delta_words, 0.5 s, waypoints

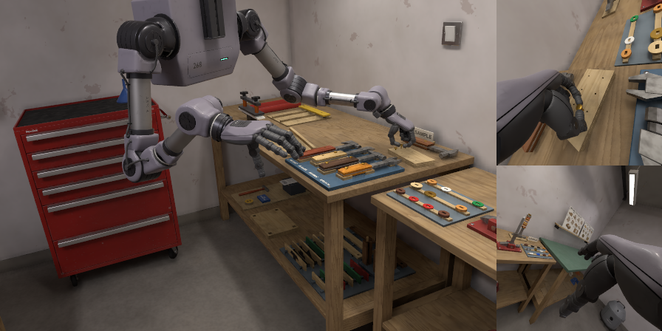R 43 330 854, 53 83 -19, 73 -56 -40, 96, tips 15 -12 123, 26 105 124, 5 106 125, -16 106 122, -40 102 103. L 554 562 1504, 0 100 0, -93 0 38, 2, tips 16 -33 108, 22 -56 110, 5 -44 69, -11 -40 61, -27 -38 55. Base. Camera 606, -3 36 93, 100 8 0

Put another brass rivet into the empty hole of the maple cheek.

R right 0 L left 99 up 36 near 6 tipaway 0 close 2t501496499i500505497m500500494r500499496l500498496 B500500500
